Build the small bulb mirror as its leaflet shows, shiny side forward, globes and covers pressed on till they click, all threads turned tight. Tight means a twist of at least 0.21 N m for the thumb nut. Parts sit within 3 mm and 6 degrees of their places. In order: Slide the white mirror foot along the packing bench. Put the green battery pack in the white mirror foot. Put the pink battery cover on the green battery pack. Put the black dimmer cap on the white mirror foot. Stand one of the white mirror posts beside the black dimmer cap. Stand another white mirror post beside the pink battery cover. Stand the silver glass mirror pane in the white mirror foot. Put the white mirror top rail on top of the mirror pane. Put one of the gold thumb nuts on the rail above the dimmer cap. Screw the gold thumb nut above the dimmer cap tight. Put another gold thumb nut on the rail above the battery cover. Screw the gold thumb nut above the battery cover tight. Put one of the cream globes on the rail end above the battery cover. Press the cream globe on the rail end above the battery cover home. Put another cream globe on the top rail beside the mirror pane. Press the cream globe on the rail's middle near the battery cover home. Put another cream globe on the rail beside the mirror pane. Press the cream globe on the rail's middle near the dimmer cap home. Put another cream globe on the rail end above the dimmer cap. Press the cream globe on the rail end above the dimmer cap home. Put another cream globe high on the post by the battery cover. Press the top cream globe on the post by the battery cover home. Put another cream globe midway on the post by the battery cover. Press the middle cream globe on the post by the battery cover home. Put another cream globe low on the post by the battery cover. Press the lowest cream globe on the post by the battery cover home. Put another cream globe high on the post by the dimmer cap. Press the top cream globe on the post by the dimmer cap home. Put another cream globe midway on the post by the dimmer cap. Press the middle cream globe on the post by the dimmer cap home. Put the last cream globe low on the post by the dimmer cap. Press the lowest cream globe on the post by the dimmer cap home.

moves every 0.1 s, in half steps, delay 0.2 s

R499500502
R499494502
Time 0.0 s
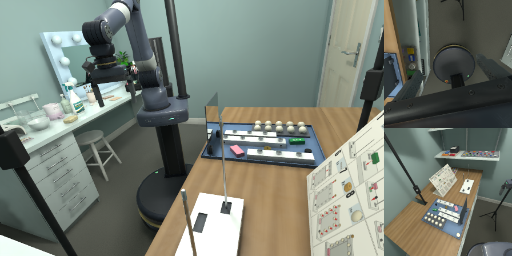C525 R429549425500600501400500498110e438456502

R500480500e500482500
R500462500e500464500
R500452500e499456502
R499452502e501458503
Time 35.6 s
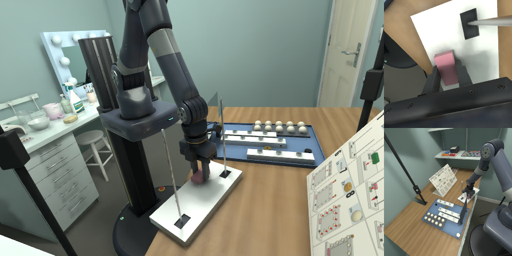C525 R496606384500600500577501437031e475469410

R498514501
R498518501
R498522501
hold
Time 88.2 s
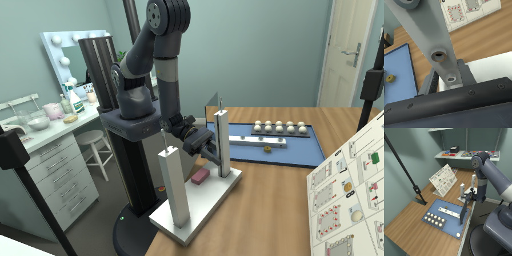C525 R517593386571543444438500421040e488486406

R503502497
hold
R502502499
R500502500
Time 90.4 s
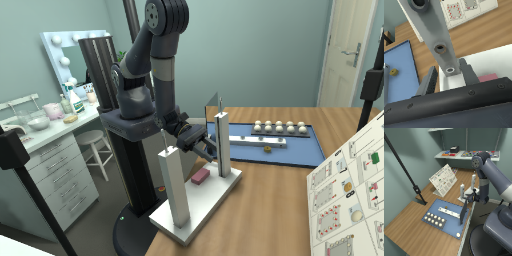C525 R510591392570545445438499421047e486485405

R466462512498488533500
R473456513496484532500
R478452515493482531500
R485450515492480529500
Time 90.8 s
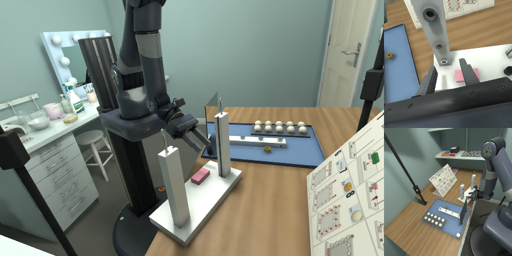C525 R502583394562560449447484417047e475467412

R491450515490478528483
R497450514489478526500
R502452514489478526500
R505452513489476526500
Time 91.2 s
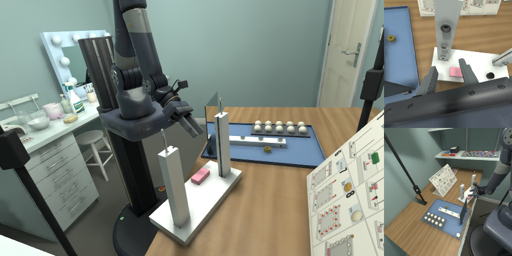C525 R499573397555570454466468411040e461449430

R508454514490474523500
R510454513490474523500
R511458515490476523500
R513458516491474525500
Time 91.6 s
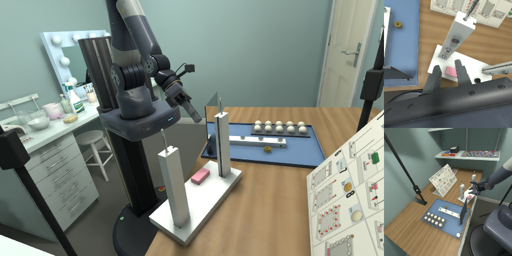C525 R500562400550576458490456411030e448441447

R515460515493474525500
R515462515493474525500
R516464517495476524500
R518464518495476526500
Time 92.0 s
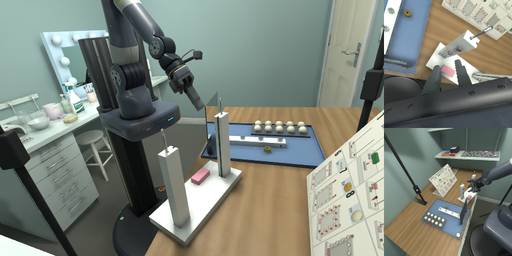C525 R503553404543582461517451414030e439438458

R517468519495474526500
R517470519497476525500
R517472521498476527500
R518474523498476527500
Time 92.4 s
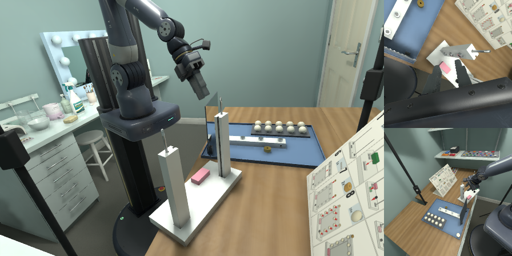C525 R507545408533588465542453422030e434438462

R518476523499476529500
R516480524501476528500
R515482526501476528500
R513486527502478527500
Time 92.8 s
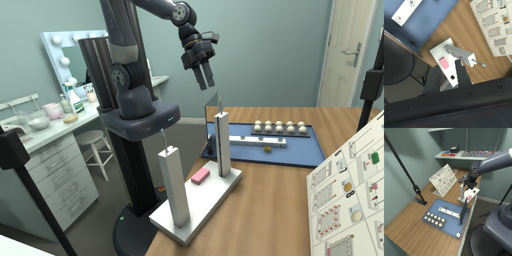C525 R511540413520593469565464433030e435438462

R513492531502478527500
R518508553503476523500
R520524576503472518500
R508546579503474518500
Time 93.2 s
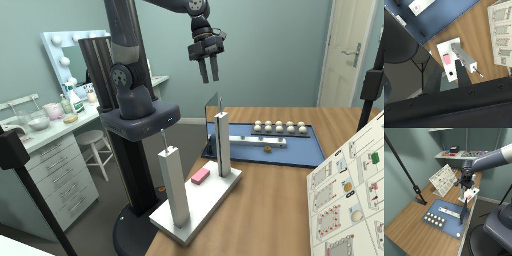C525 R514538421505596472581480446030e441438461

R495562571504478520500
R487562557506482519500
R484548539504486516500
R488530522502492510500
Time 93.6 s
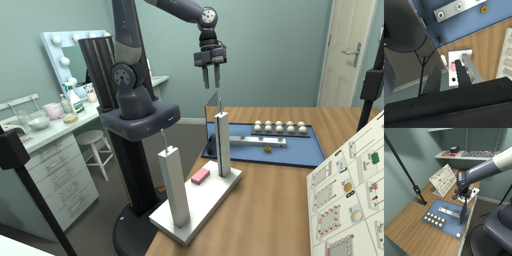C525 R515548437496597474592494461030e450439461

R495512509502498504500
hold
hold
hold
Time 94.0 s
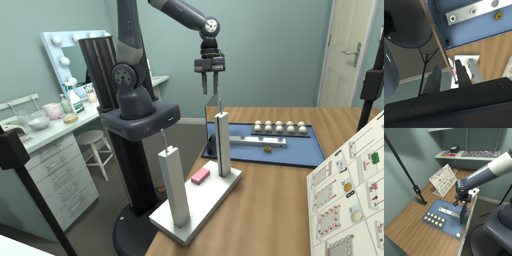C525 R514554441491596475594500466030e456441462

hold
R495520493
R490540487
R489546485501498502500
R490544487
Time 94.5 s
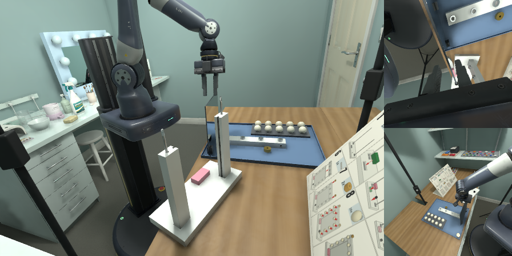C525 R513557441491596475594500466030e457441461

R493540488
R494534490
R496520495
hold
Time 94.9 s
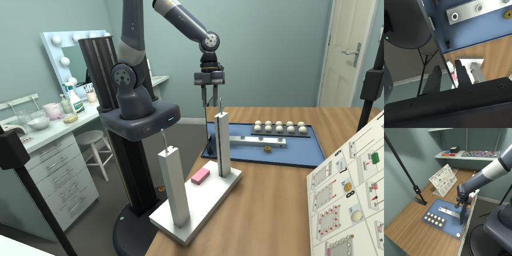C525 R512566438490596476594501467030e464443459

hold
R497498499502500499470
hold
hold
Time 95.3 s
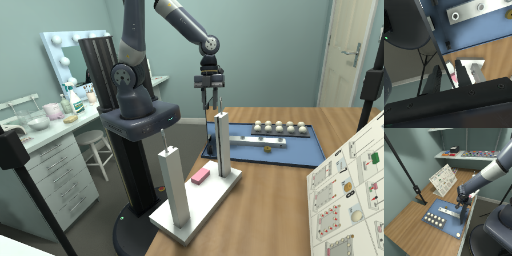C525 R512568438490597476594501467029e466444459

hold
hold
hold
hold
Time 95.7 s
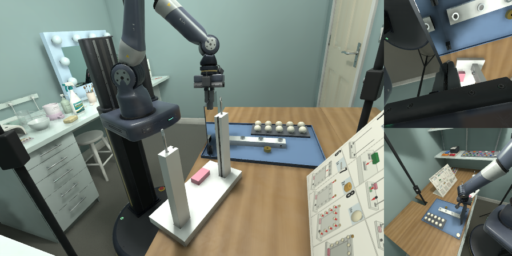C525 R511568437491597476594501467004e466444459

hold
R500470500
R497440499499502498500
R495434498500508496500
R495440493500516494500
R496450491501526491500
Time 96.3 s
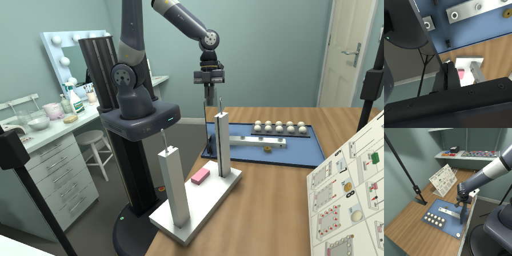C525 R511562437490597476594501466004e461442460

R495458487499532487500
R494462485499534487500
R495464487502534488500
R498462486501534487500
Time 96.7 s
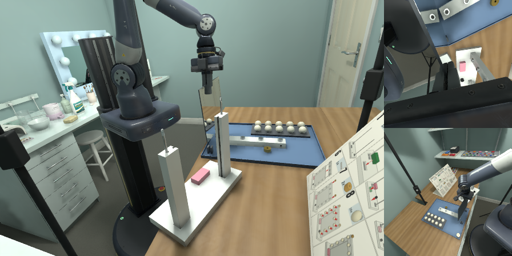C525 R511551436493597477586494450004e451440460

R498462484501534487500
R498464484502534488500
R499464483502534488500
R501464482501534487500
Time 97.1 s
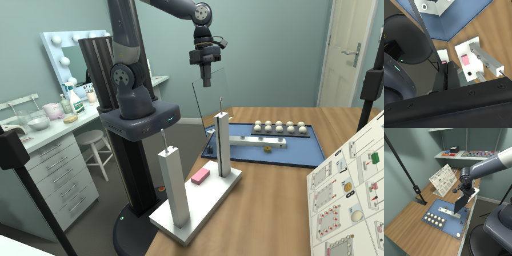C525 R510543432496598479569487429004e444438461

R501462482503534486500
R501462480504534488500
R502464480504534488500
R502464480504536488500
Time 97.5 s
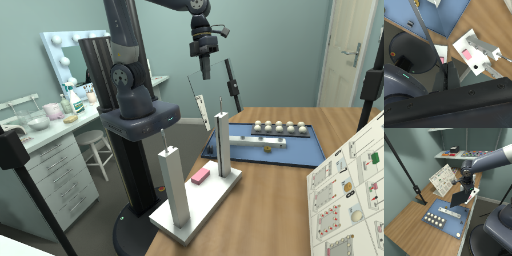C525 R511536429500598481547484413004e439438462

R502464480502534488500
R502464480502534488500
R504464479504534488500
R502464478504536488500
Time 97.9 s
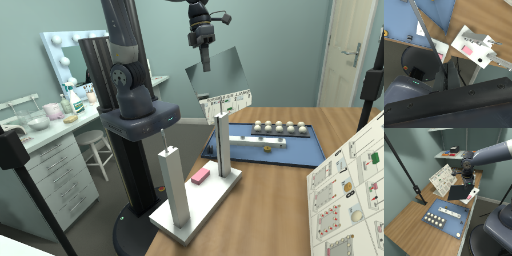C525 R511528424503599483521483404004e436438462

R504464477504534490500
R504464477504534490500
R504466477504534490500
R505464474504536488500
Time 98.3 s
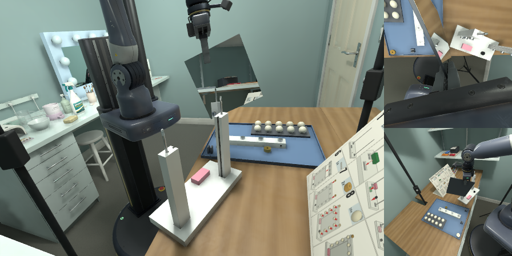C525 R512521420507599485493485401004e435438462

R505464474505536487500
R505466474506534489500
R505466474504534490500
R506464472504536490500
